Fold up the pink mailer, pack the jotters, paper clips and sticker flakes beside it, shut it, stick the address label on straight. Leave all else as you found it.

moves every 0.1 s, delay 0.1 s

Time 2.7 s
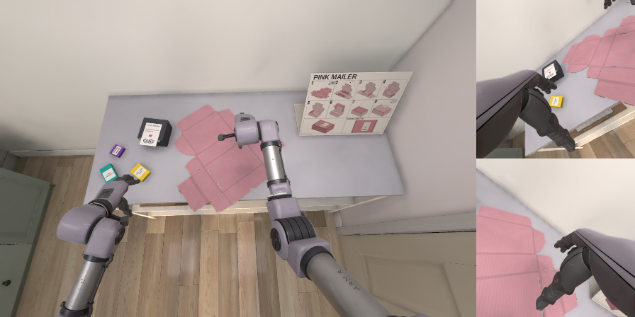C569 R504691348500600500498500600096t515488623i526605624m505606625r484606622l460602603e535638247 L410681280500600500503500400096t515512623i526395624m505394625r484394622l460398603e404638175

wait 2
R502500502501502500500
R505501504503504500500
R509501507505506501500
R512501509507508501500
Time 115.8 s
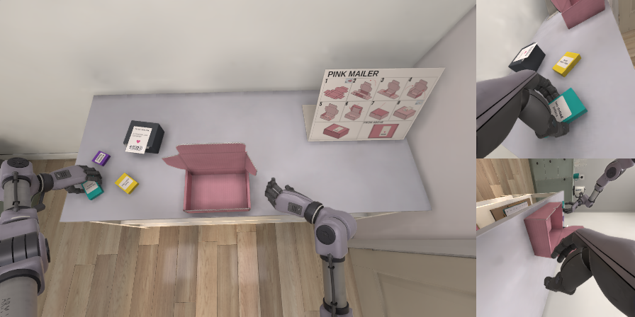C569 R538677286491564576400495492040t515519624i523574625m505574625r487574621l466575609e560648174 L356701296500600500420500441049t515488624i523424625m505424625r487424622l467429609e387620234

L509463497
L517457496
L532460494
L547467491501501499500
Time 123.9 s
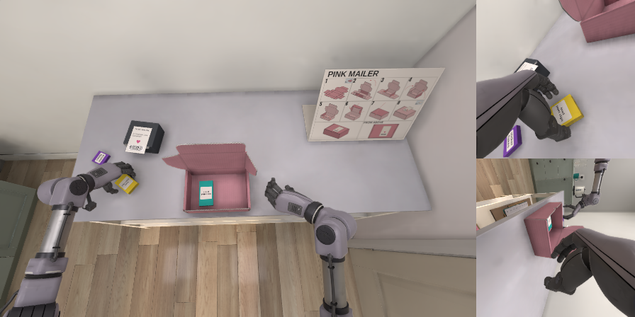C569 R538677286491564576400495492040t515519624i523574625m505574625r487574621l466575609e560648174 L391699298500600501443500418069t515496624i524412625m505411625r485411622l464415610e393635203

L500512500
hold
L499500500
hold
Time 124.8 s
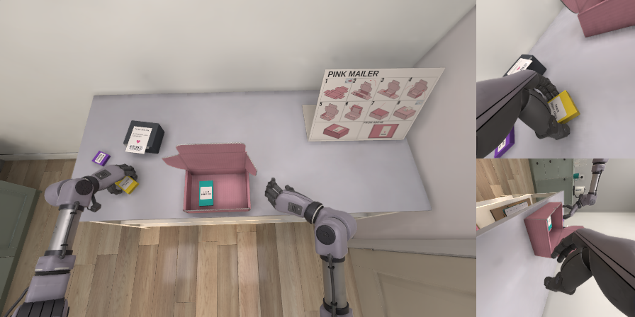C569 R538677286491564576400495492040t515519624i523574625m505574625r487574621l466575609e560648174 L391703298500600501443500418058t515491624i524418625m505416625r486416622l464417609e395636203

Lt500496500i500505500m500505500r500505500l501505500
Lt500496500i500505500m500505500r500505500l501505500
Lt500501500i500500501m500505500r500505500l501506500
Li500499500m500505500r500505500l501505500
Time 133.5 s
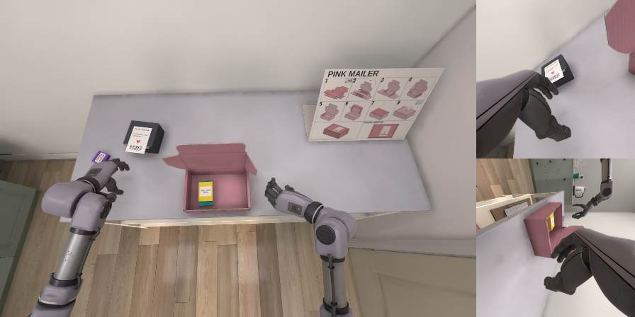C569 R538677286491564576400495492040t515519624i523574625m505574625r487574621l466575609e560648174 L397676297501600500516500401069t515495625i524411625m505411625r485411622l463411609e399639192

L463507529500467501500
L463507530500467501500
L464507530500467501500
L464506531499467501500
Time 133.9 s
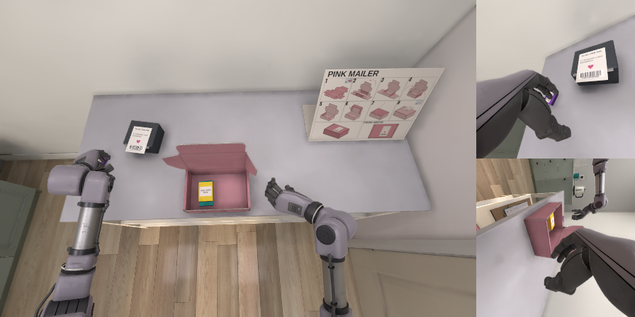C569 R538677286491564576400495492040t515519624i523574625m505574625r487574621l466575609e560648174 L381679309501600501559500419069t515495625i524411625m505411625r485411622l463411609e407643209

L464506531499467501500
L464508531499468501500
L467516527500474501500
L472523522500482501500
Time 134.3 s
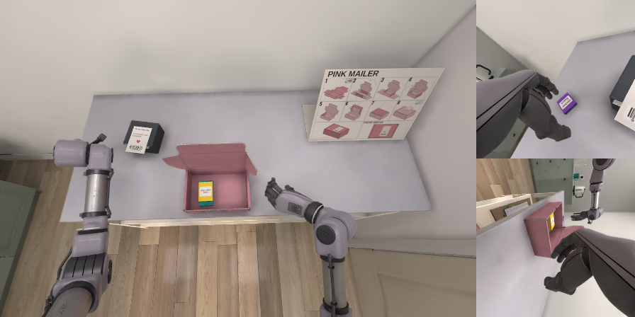C569 R538677286491564577400495492040t515519624i523574625m505574625r487574621l466575609e560648174 L366682322501600501587500451069t515495625i524411625m505411625r485411622l463411609e412640231

L479526515499491501500
L486523510499497501500
L492519506
L496514504
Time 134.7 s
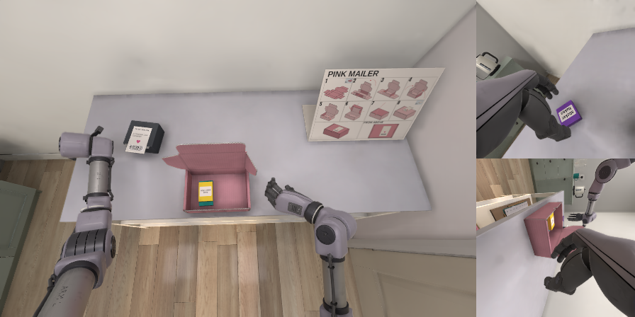C569 R538677286491564576400495492040t515519624i523574625m505574625r487574621l466575609e560648174 L359691326500600500591500459069t515495625i524411625m505411625r485411622l463411609e414637240

L498507503
L500502501
hold
hold
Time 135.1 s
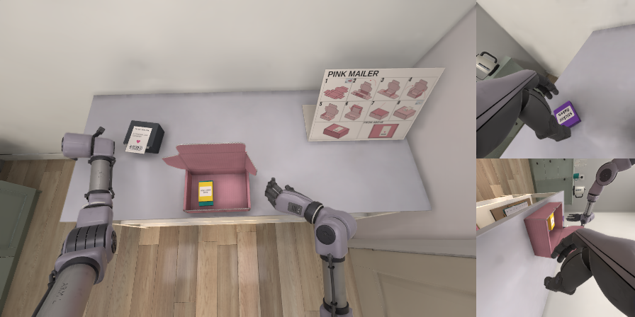C569 R538677286491564576400495492040t515519624i523574625m505574625r487574621l466575609e560648174 L358693327500600500591500459069t515495625i524411625m505411625r485411622l463411609e414635242

L498510500500499500500
L497520500
L498524500500499500500
L499521500
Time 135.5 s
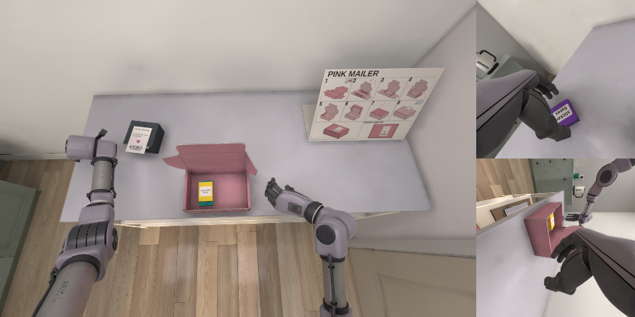C569 R538677286491564576400495492040t515519624i523574625m505574625r487574621l466575609e560648174 L357700327500600500592500460069t515495625i524411625m505411625r485411622l463411609e415634245

L499512500
L500505500
hold
hold
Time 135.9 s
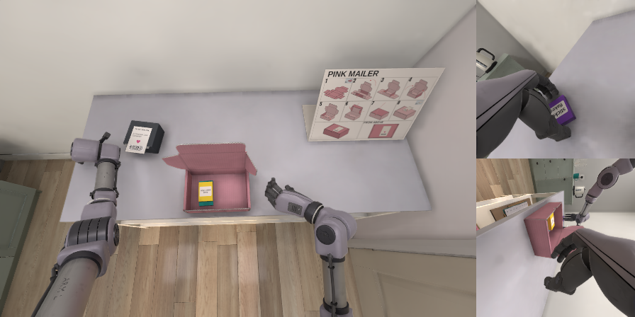C569 R538677286491564576400495492040t515519624i523574625m505574625r487574621l466575609e560648174 L357703327500600500592500460069t515495625i524411625m505411625r485411622l463411609e416634247

Lt500499500i500502500m500502500r500501500l500502500
Lt500496500i500505500m500505500r500504500l501505500
Lm500505500l501505500
Lt500496500i500505500m500505500r500504500l501505500
Lt500496500i500505500m500505500r500505500l501505500
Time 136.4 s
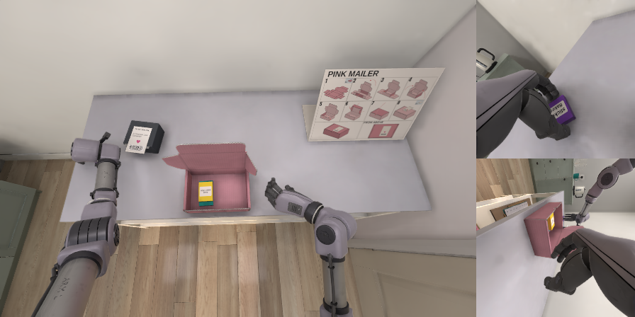C569 R538677286491564576400495492040t515519624i523574625m505574625r487574621l466575609e560648174 L357703327500600500592500460061t515492625i524416625m505416625r486414622l464417609e416634247

Lt500496500i500505500m500505500r500505500l501505500
Lt500496500i500505500m500505500r500505500l501505500
Lt500496500i500505500m500505500r500505500l501505500
Lt500496500i500505500m500505500r500505500l501505500
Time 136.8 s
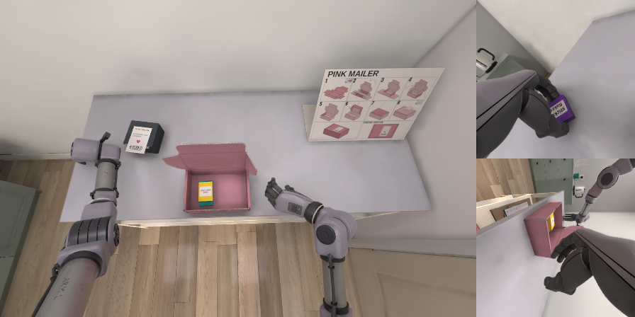C569 R538677286491564576400495492040t515519624i523574625m505574625r487574621l466575609e560648174 L357703327500600500592500460050t515488625i523422625m505422625r486420622l466423609e416634247

Lt500501500i500505500m500502500r500505500l501505500
Lt500496500i500501500r501506500l500502500
Lt500490499i500502499
Lt501484498i500504499m500502499r500502499
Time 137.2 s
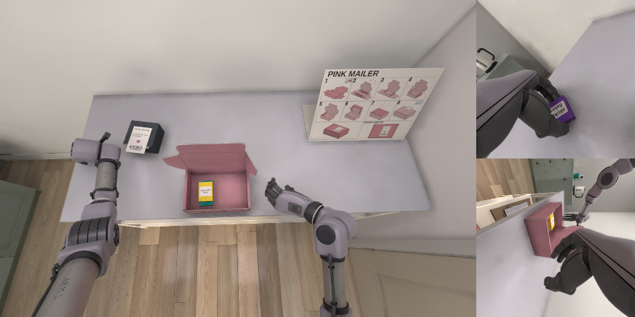C569 R538677286491564576400495492040t515519624i523574625m505574625r487574621l466575609e560648174 L357703327500600500592500460049t515488625i523425626m505424625r487426622l467428609e416634247

Lr500503499
Lt500485498i499507499m500505499r500503499l500502500
Lt500486498r500503499
hold
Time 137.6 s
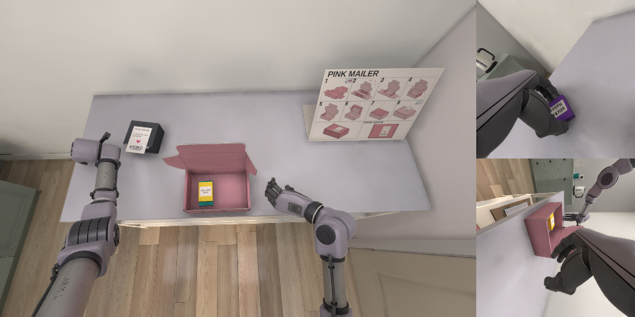C569 R538677286491564576400495492040t515519624i523574625m505574625r487574621l466575609e560648174 L357703327500600500592500460046t515486624i523424625m505424625r487425622l467429609e416634247

hold
hold
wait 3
L500498500
L501486499
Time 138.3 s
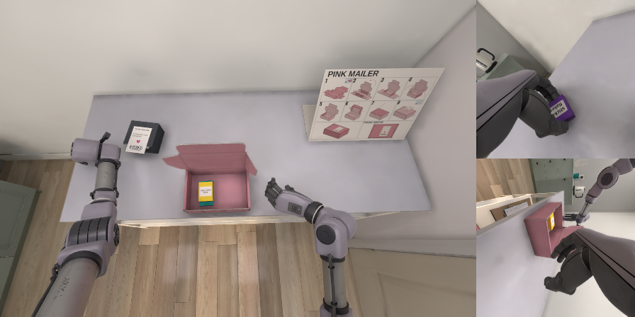C569 R538677286491564576400495492040t515519624i523574625m505574625r487574621l466575609e560648174 L357702327500600500592500460046t515486624i523424625m505425625r487425622l467430609e416634246

L503473498
L511460493
L520454487500503500500
L530461479500513500500
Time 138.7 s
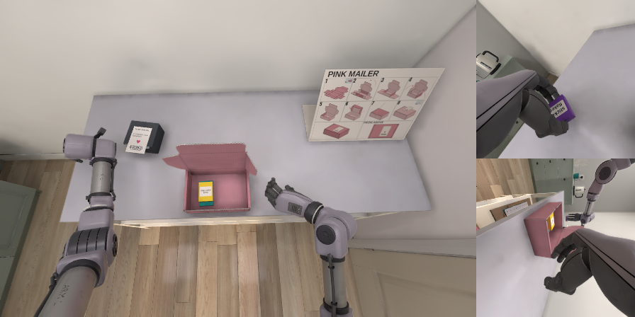C569 R538677286491564576400495492040t515519624i523574625m505574625r487574621l466575609e560648174 L361688324500600501591501459046t515486624i523424625m505425625r487425622l467430609e414638237

L537473472499523500500
L541484468499530499500
L540491469499533499500r500502500
L539494469500535499500
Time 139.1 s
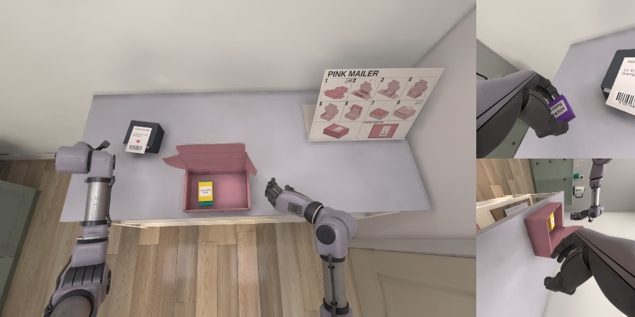C569 R538677286491564576400495492040t515519624i523574625m505574625r487574621l466575609e560648174 L377679312499600500569501428046t515486624i523424625m505425625r487425622l467430609e410644215

L539495469500535499500
L538495470500534499500
L539495471500534499500
L540495472500535499500
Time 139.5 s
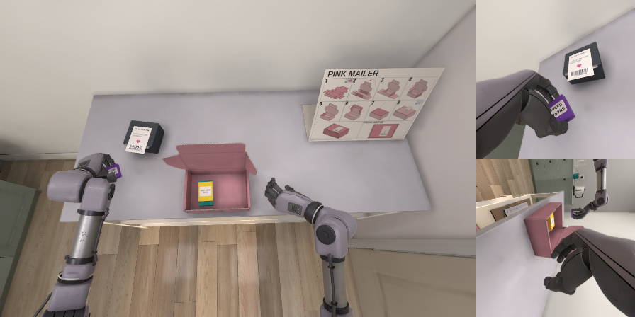C569 R538677286491564576400495492040t515519624i523574625m505574625r487574621l466575609e560648174 L393677300499600501527501404046t515485624i523424625m505424625r487425622l467430609e402641195

L541497474499535499500
L542498477499534499500
L544500480500534499500
L545500482500534499500
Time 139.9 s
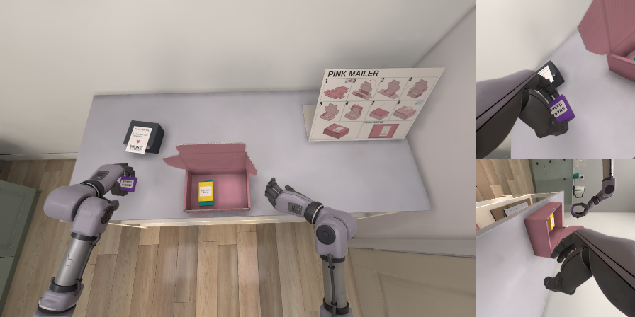C569 R538677286491564576400495492040t515519624i523574625m505574625r487574621l466575609e560648174 L411676290499600500479500402046t515485624i523424625m505424625r487425622l467430609e398637186

L545500483500534499500
L546500483500535499500
L545501483500534499500
L547501484499534499500
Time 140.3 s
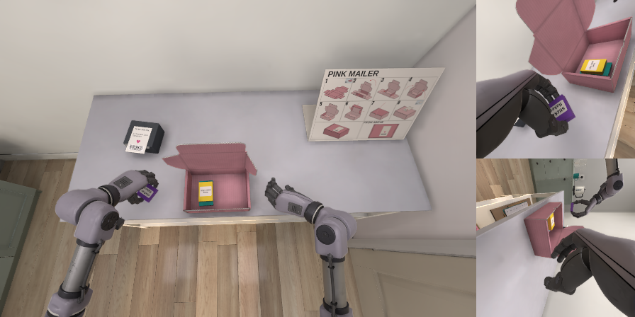C569 R538677286491564576400495492040t515519624i523574625m505574625r487574621l466575609e560648174 L429676282499600501435500424046t515485624i523424625m505424625r487425622l467430609e405641186

L548502487499534499500
L550505498500532498500
L551509509500529498500
L554510517500528497500
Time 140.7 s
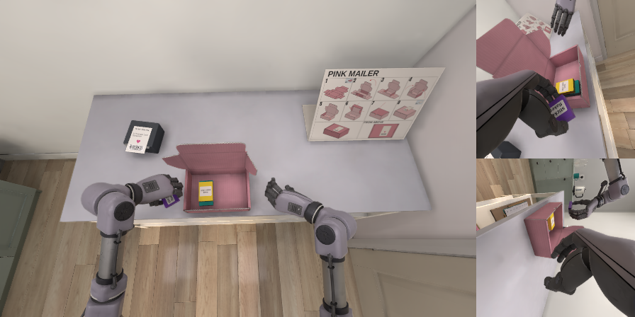C569 R538677286491564576400496492040t515519624i523574625m505574625r487574621l466575609e560648174 L449678280501600501408501460046t515485624i523424625m505424625r487425622l467430609e431652196

L554510519500526497500
L548509517500523497500
L539507513500518498500
L521504507501510499500
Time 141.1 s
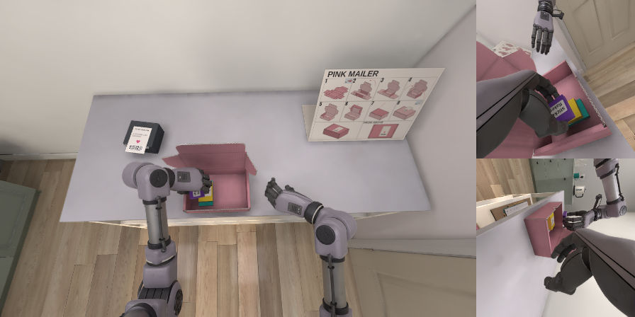C569 R538677286491564577400496492040t515519624i523574625m505574625r487574621l466575609e560648174 L469682287505600500400505492046t515485624i523424625m505424625r487425622l467430609e457652212

L508501503500504500500
hold
L499500500500500500500
L500502500
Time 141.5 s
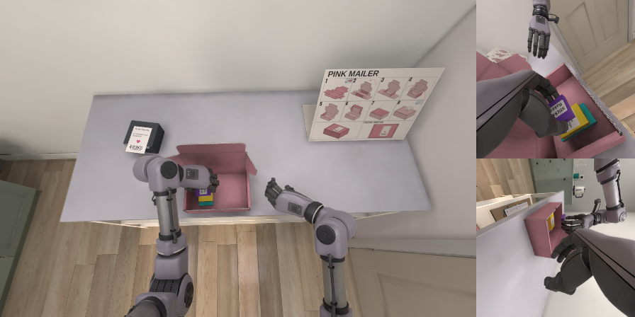C569 R538677286491564576400495492040t515519624i523574625m505574625r487574621l466575609e560648174 L471682288505600500400505496046t515485624i523424625m505424625r487425622l467430609e460652214

L500512500
L500522500500500501500
L500525500500500502500
L501521500500501503500
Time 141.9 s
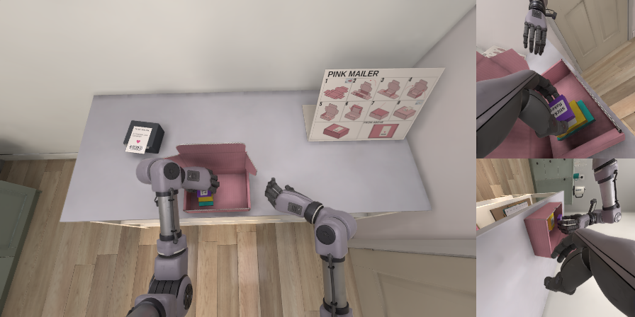C569 R538677286491564576400495492040t515519624i523574625m505574625r487574621l466575609e560648174 L471689288504600500400504496046t515485624i523424625m505424625r487425622l467430609e460652213

L501516500500500503500
L501513500500500503500
L500508500
L500503500
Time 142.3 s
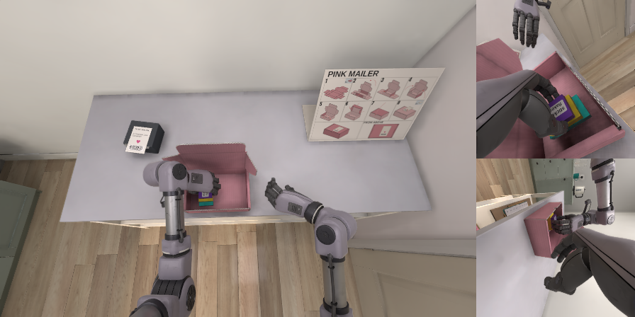C569 R538677286491564576400495492040t515519624i523574625m505574625r487574621l466575609e560648174 L471694288500600500400500496046t515486624i523424625m505425625r487425622l467430609e462652213

hold
hold
L500503499500500500500
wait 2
Lt500488498m500504499
Lt500494500i500503500m500502500r500501500
Lt500500501i500499500m500499500r500499500
Lt500501500l500499500
Li500499500m500499500r500499500
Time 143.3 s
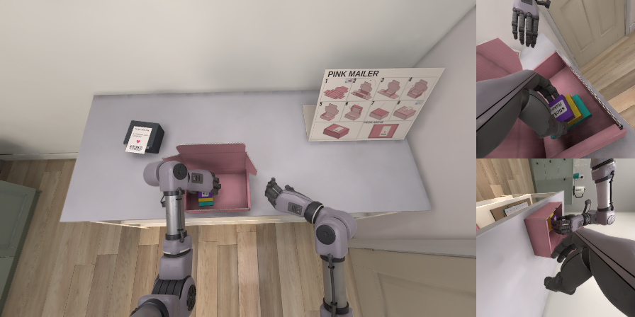C569 R538677286491564576400495492040t515519624i523574625m505574625r487574621l466575609e560648174 L471694288500600500400500497049t515487625i523424625m505424625r487424622l467430609e462651213

Li500499500m500499500r500499500l500498500
Lt500501500i500498500m500498500r500498500l499497500
Lt500504500i500496500m500496500r500496500l499495500
Lr500496500
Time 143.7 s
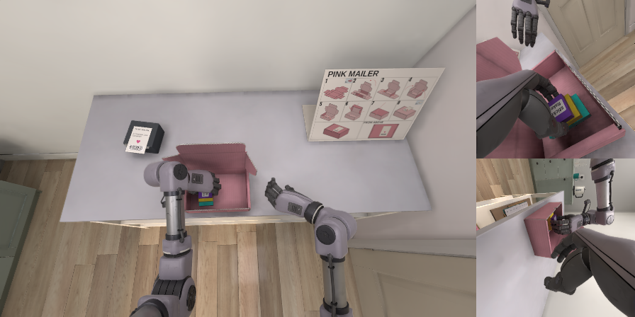C569 R538677286491564576400495492040t515519624i523574625m505574625r487574621l466575609e560648174 L471695288500600500400500497053t515489624i523421625m505421625r486422622l466426609e462651213

Lt500501500i500497500m500496500r500495500l499496500
Ll499494500
Lt500498500l499494500
Li500499500l499495500
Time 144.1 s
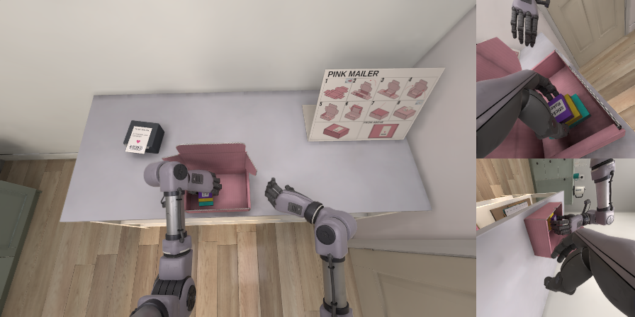C569 R538677286491564576400495492040t515519624i523574625m505574625r487574621l466575609e560648174 L471695288500600500400500496057t515490624i524418625m505417625r486417622l465419609e462651213

hold
L500499500
L500489500500500499500
L500475500500500498500
L495465499500498497500
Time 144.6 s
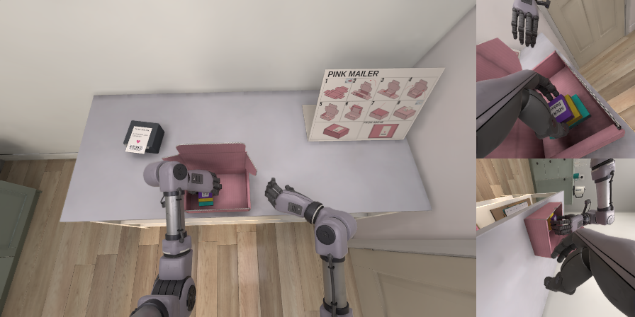C569 R538677286491564576400495492040t515519624i523574625m505574625r487574621l466575609e560648174 L471692288501600500400501496057t515489624i524418625m505417625r486417622l464416609e462651213

L490462497500495497500
L475470492500489498500
L460484486499481500500
L451493482499477502500
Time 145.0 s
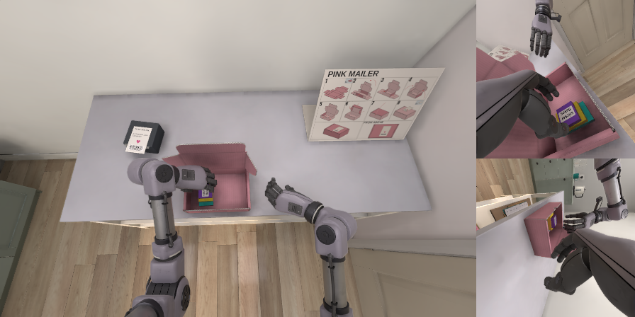C569 R538677286491564576400495492040t515519624i523574625m505574625r487574621l466575609e560648174 L465678286504600501401504485057t515489624i524418625m505417625r486417622l464416609e449653208

L450496481499476502500
L458496485499480502500
L466497488499484501500
L480498493500490501500
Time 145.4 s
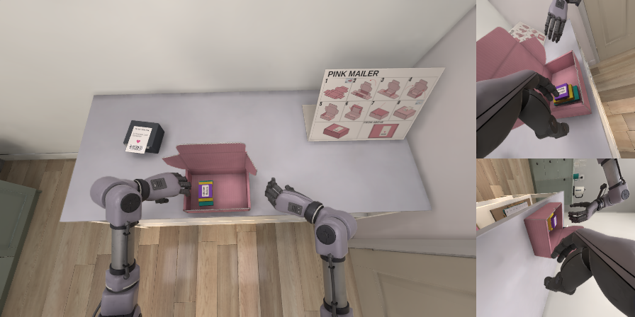C569 R538677286490564576400495492040t515519624i523574625m505574625r487574621l466575609e560648174 L446676279500600500411500455057t515489624i524418625m505417625r486417622l464416609e421649192

L492499497
L499500500500499500500
hold
hold
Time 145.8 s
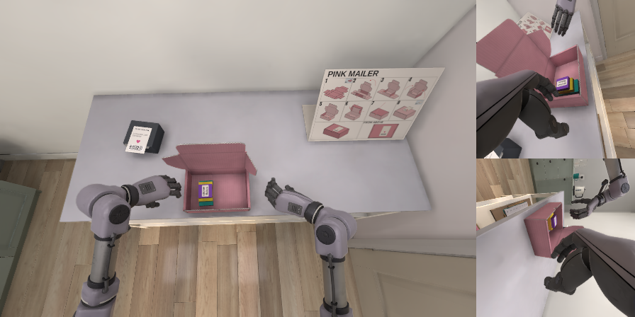C569 R538677286491564576400495492040t515519624i523574625m505574625r487574621l466575609e560648174 L442676278500600500414500450057t515489624i524418625m505417625r486417622l464416609e417648190

hold
B500507500
B499520500
B499534500
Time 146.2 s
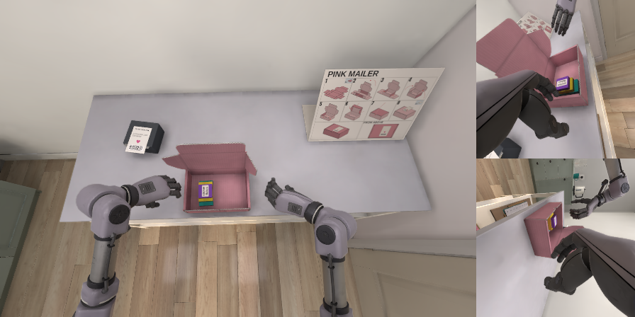C569 R538677286491564576400496492040t515519624i523574625m505574625r487574621l466575609e558648174 L442676278500600500414500450057t515489624i524418625m505417625r486417622l464416609e416648190

B499541500
B499537500
B499522500
hold
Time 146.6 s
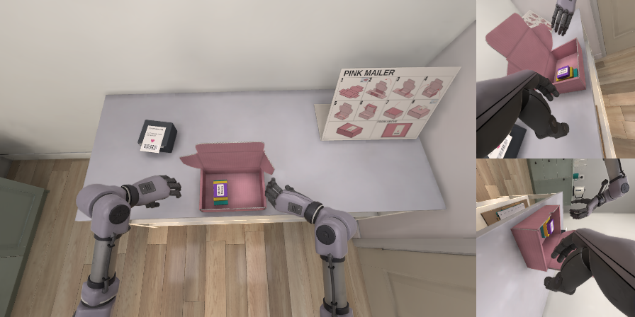C569 R537677286491564576400495492040t515519624i523574625m505574625r487574621l466575609e560648174 L441676278500600500414500450057t515489624i524418625m505417625r486417622l464416609e417648190

hold
hold
hold
hold
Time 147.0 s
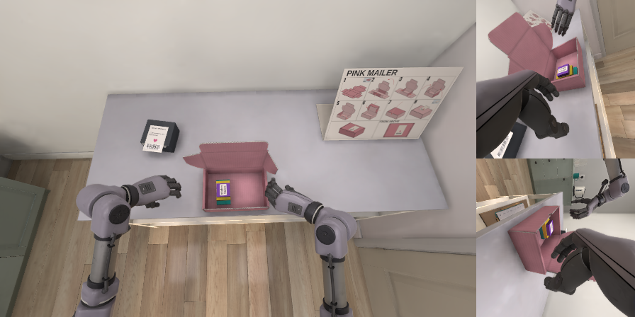C569 R538677286491564576400495492040t515519624i523574625m505574625r487574621l466575609e560648174 L442676278500600500414500450057t515489624i524418625m505417625r486417622l464416609e417648190

hold
R488510501500500504500t500502500i500498500m500498500r500498500l500498500 L504492507499498489500t500497500i500502500m500502500r500502500l500502500
R476520503499499507500t500504500m500499500 L507483513499495478500t500494500i499506500m500505500r500506500l501505500
R473528511499497505500t501515498i499493499m500496499 L506476517498493471500t500491500i499509500m500509500r501509500l502508500
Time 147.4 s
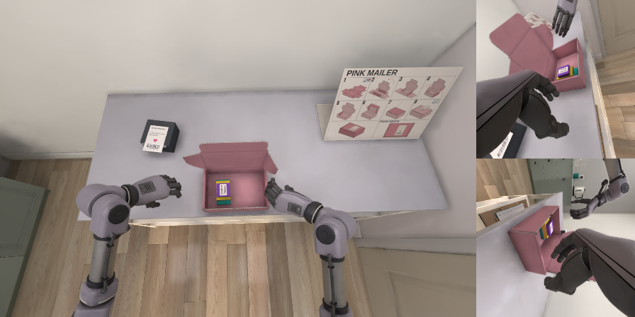C569 R535680286489564576401492492038t515520624i523573625m505573625r487573621l466574609e556649175 L444674279510600499415508448054t515488624i524419625m505418625r486418622l465418609e408644191

R482530519500494500500t500500501i500499500m500499500 L509475518498492467500t500495500i500505500m500505500r500505500l501504500
R491531525501493496500t500497500 L513476520498491465500t500496500i500504500m500505500r500505500l501504500
R494530525500493495500 L512476521498491465500t500497500i500503500m500503500l501504500
R495525518500494496500t500497500 L511476520498492465500i500501500m500501500r500503500
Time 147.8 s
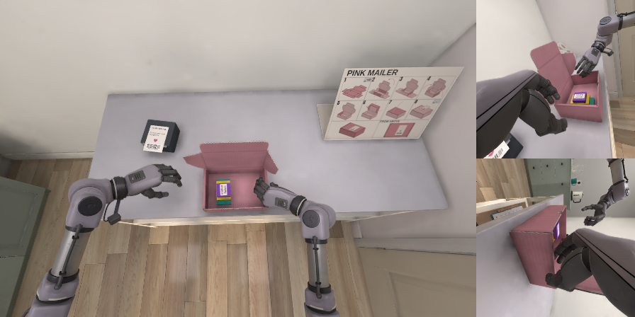C569 R527692295483563575402493484033t515523624i523571625m505572625r487573621l467573609e553652187 L450663287552585500433541439039t515481624i523426625m505426625r487426622l466425609e394636194

R498520510500496498500 L511477520497492465500t501484497i499508499m500504499
R499517503500498499500 L513481521497491466500t500499500i500501500m500501500
R500516500 L515485524498491466500t501492498i500505499m500504499
R501514499500499499500 L517490526498492466500t500507502i500497501m500499501
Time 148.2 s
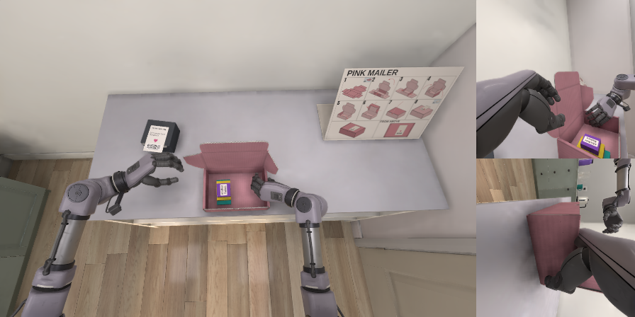C569 R526699299481564574402495479035t515521624i523571625m505572625r487573621l467573609e553653192 L456653296586551506467564431028t515473623i522431625m505429625r487428622l467427609e399639199

L518492527498492466500t500505501
L518494525498493470500
L515495520498494476500
L509497512499496485500
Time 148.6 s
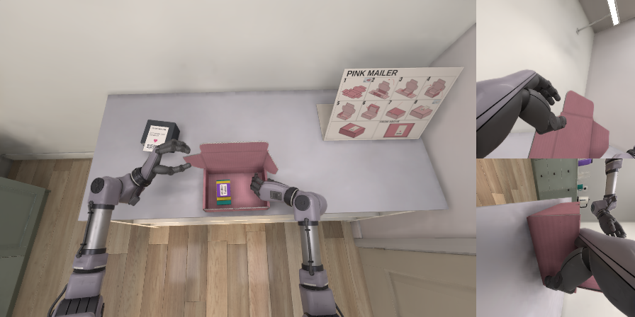C569 R526700298481568571402495479035t515521624i523571625m505572625r487573621l467573609e552653193 L464649307599509515505568427034t515478624i523429626m505428626r487428622l467427609e415647206

L503499504
hold
hold
L514501501501500500500
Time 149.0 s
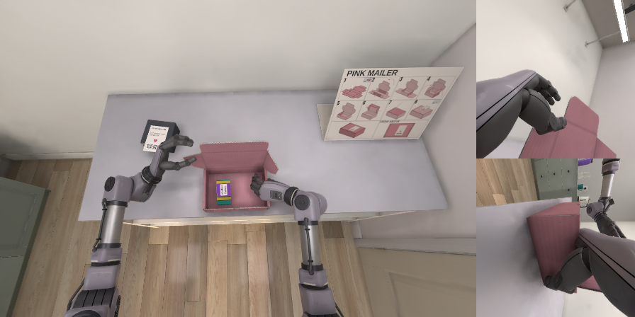C569 R526700298481568571402495479035t515521624i523571625m505572625r487573621l467573609e552653193 L465648309599500517513567427034t515478624i523429626m505428626r487428622l467427609e417648207

L528501502504500501500
L532500502511500502500
L523499501517499503500
L510499499522499504500
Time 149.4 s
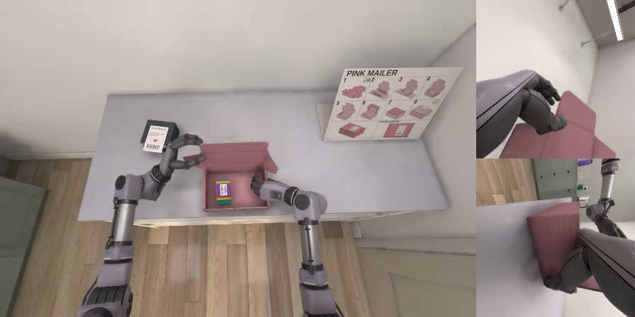C569 R526700298481568571402495479035t515521624i523571625m505572625r487573621l467573609e552653193 L474648310599500517512573432034t515478624i523429626m505428626r487428622l467427609e425650209

L502499497525500505500
L498499494528498506500
L499499490527496507500
L500500487527495507500
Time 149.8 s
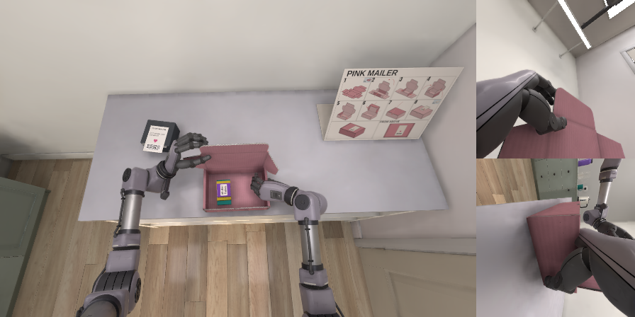C569 R526700298481568571402495479035t515521624i523571625m505572625r487573621l467573609e552653193 L476648309598500520507594467035t516479624i523428626m505428626r487428622l467427609e427650217

L501500487527495507500t498499500
L502501487527494508500t496499500
L502502487526493510500t494499500
L503503488525492513500t492499499i500500499
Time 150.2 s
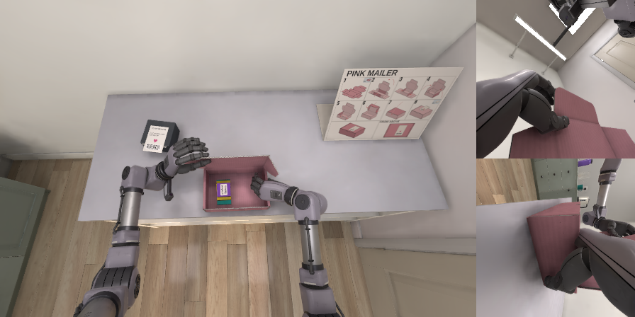C569 R526700299481568571402495479035t515521624i523571625m505572625r487573621l467573609e553653193 L477648303596501528498600504035t521478625i523428626m505428626r487428622l467427609e426649218

L504504490525492514500t490500499
L504505491524492515500t489501499
L505505491525492516500t489502500
L505505492524492517500t490503500
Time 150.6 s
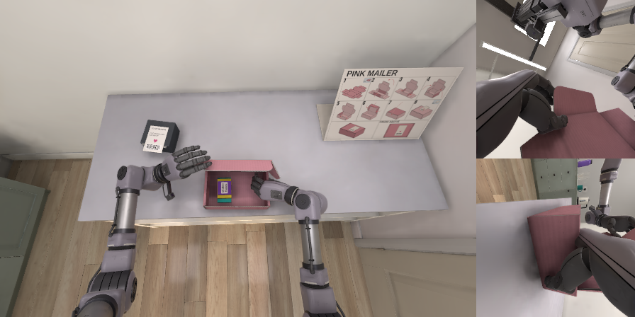C569 R526700299481568571403495478035t515521624i523571625m505572625r487573621l467573609e553653193 L478649300592507540478591536032t517476624i523429625m505428626r487428622l467427609e424649214

L505505493524492518500
L504506494523493518500t493503500i500499501
R498510497t500502500 L504508494523493518500t494504500
Rt500504500 L505509495523495517500i500498501
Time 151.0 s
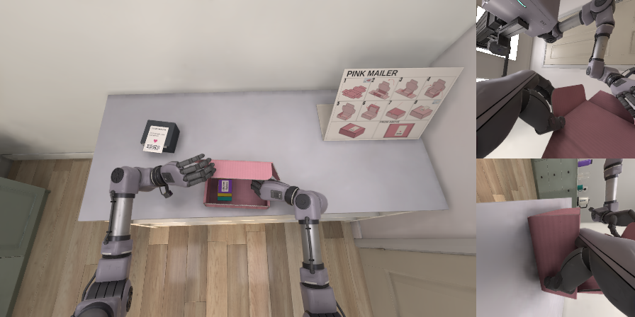C569 R527700299481568571402495479038t515519625i523571625m505572625r487573621l467573609e553653193 L480652298584513552454566559032t512476624i523430625m505428626r487428622l467427609e423650210

L504510495523496518500t497504500i500497501
Rt499505500 L504510497522497518500t499504500
Rt499506499 L503512498522497518500t500503500i500495501
L503519501520497516500t501503501
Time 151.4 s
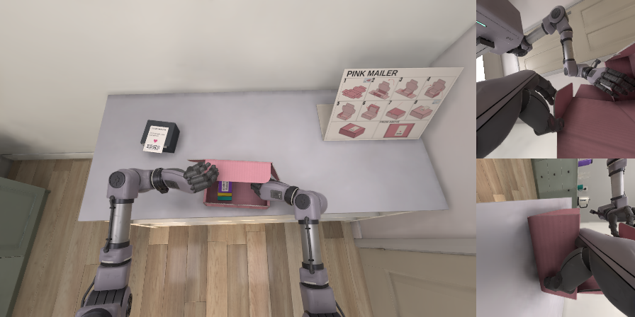C569 R527700299481568571402495479037t515519625i523571625m505572625r487573621l467573609e553653193 L481655297578514561438531572035t510479624i523429625m505428626r487428622l467427609e424651206

Rt499506499 L501524502514497512500t502502501
Rt499506499 L498513501501499502500t503501500
Rt499507499 L493496499488502492500t503498500i500501500
Rt500506499 L490484499480505485500t503497500i500502500
